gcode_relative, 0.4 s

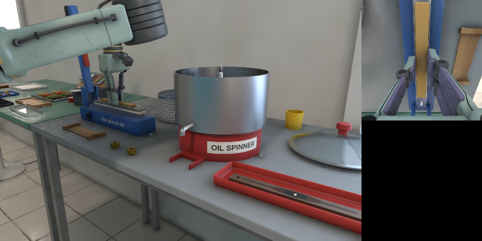R 698 158 858, 0 0 -100, -100 0 0, 18. Base. Camera 146 -601 1048, 73 63 -29, 65 -76 -2

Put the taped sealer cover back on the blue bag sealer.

G91 G1 X-0.1 Y0.0 Z-5.1 A0.0 B0.0 C0.0 S36.4
